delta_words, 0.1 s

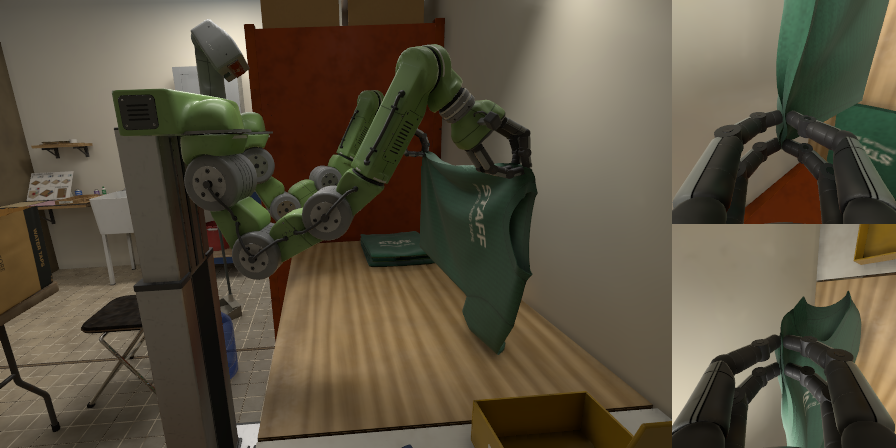R 337 74 666, 72 69 4, -69 72 -4, 0, tips 18 -10 145, 18 6 144, -18 7 144, -18 -10 145. L 305 75 1271, 72 69 4, -69 72 -4, 1, tips 18 9 144, 18 -8 145, -18 -9 146, -18 5 144. Base. Camera 533, -1 25 97, 100 5 0

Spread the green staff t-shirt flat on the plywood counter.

R left 20 down 19 near 2 tipleft 1 close 1t500520489i500473483m500472483r500531481 L left 20 down 19 near 1 tipleft 1 close 1t500481490i500530481m500530481r500473483 B500500500
